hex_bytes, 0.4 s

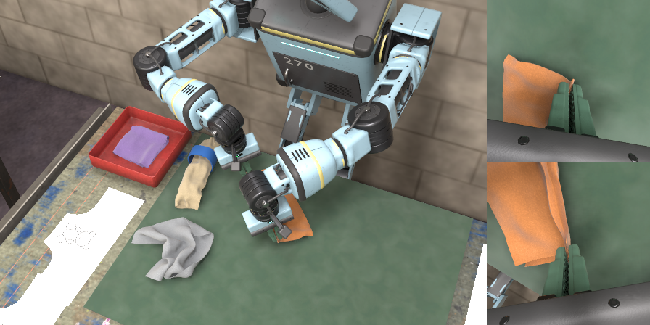R -34 1271 1063, 23 97 0, -93 22 -30, 3. L 39 1273 860, 21 98 7, -92 22 -31, 3. Base. Camera 2158, -3 75 66, 100 3 0

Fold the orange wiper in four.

7F787684A800800800FD880A87483F800800800F4C800800800
